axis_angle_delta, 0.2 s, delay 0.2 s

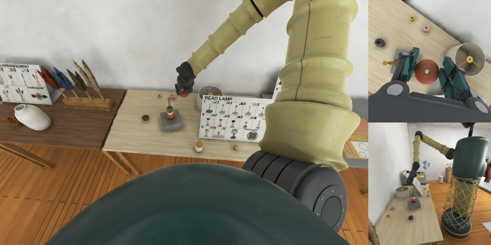R 709 -377 288, 44 -14 -88, -30 -95 0, 56. Base. Head -30 55. Camera 114 -41 918, 50 -28 -82, -50 -87 0

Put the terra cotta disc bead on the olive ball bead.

position: -1.6 8.5 1.4; rotation: 0.03 0.02 1.00 12.2; gripper: 5.0
base: 0.0 0.0 0.0
head: 0.2 -0.1
